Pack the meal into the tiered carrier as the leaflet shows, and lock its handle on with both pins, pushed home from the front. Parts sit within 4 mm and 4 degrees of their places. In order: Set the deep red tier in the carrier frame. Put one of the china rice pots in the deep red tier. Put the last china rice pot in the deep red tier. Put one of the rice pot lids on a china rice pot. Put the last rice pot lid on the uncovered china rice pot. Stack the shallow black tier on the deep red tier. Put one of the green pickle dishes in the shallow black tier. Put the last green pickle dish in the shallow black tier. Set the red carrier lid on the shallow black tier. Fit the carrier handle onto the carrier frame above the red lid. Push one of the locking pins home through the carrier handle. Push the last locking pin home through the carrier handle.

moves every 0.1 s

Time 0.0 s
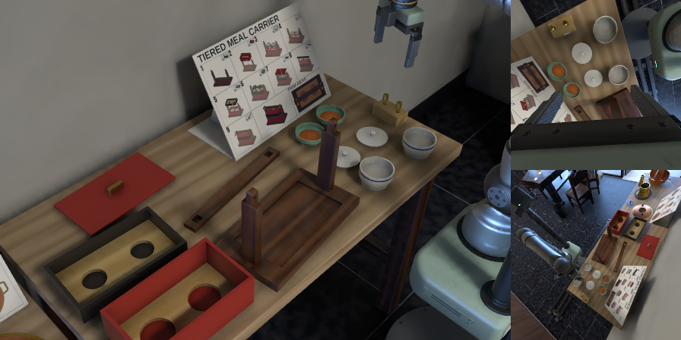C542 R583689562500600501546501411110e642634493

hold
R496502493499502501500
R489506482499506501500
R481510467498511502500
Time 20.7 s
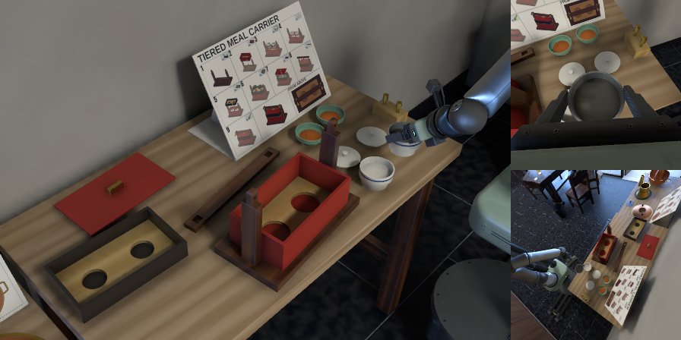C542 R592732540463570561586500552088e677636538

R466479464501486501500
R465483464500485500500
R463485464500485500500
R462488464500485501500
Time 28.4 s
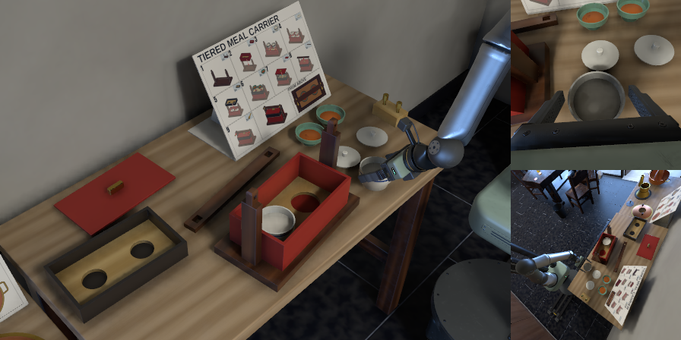C542 R578757536449569551571500570104e649645542

hold
R500500500500500500460
R500500500500500500460
R500500500500500500460
R500500500500500500490
R500500500500500500490
R500500500500500500490
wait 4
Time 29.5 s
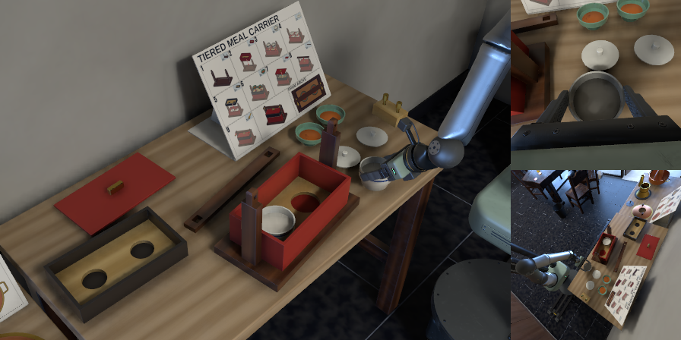C542 R578757536449569551571500570087e649645542

R500494499
R500486497
R498473491
R496463483
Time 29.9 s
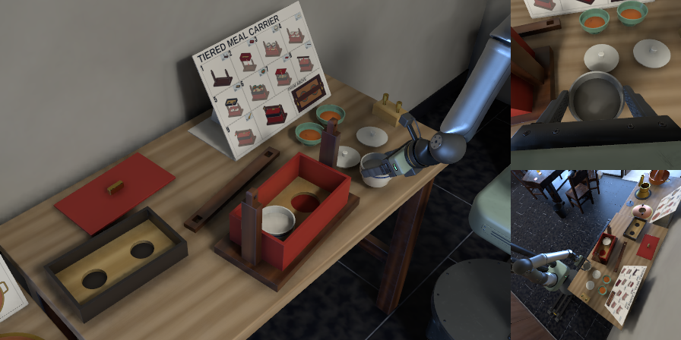C542 R578751534450569551571500570087e654642541

R492458477500499500500
R488458473
R483460471500499500500
R479463470
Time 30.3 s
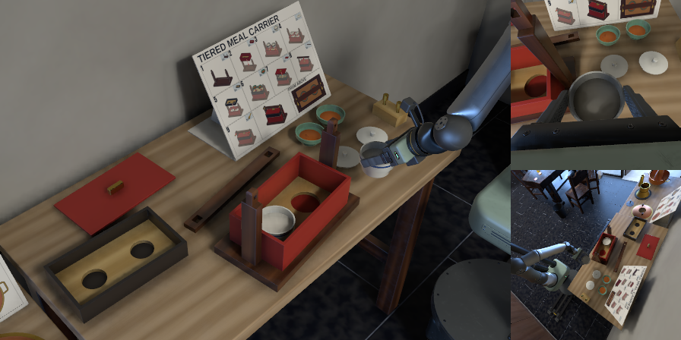C542 R573733522449570551570500571087e661640539

R473468469
R469474469
R463480470
R459486473
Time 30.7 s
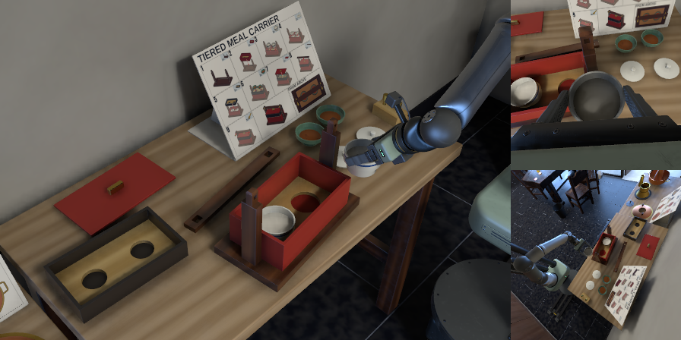C542 R560721509449570551570499571087e650644536

R455495480500501501500
R453502486
R454510497
R460514509500500501500
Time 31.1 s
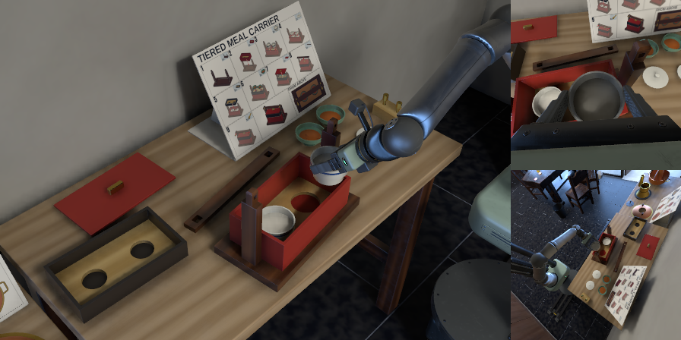C542 R542721502450570551571500570087e633656532

R472513514
R484509513
R494503508
R498500503
